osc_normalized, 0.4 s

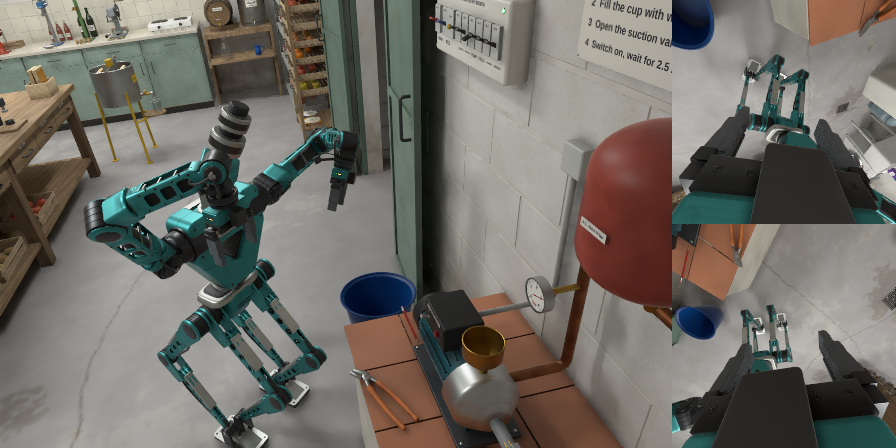R 381 -226 1116, 0 0 -100, 0 -100 0, 94. L 298 282 947, -8 -38 -92, 35 -88 33, 94. Camera 1154 -835 1744, -52 67 -53, 82 56 -10

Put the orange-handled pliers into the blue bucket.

[0.000, 0.000, 0.000, 0.000, 0.000, 0.000, -1.00, -0.155, 0.081, -0.537, -0.271, 0.124, 0.314, -1.00]
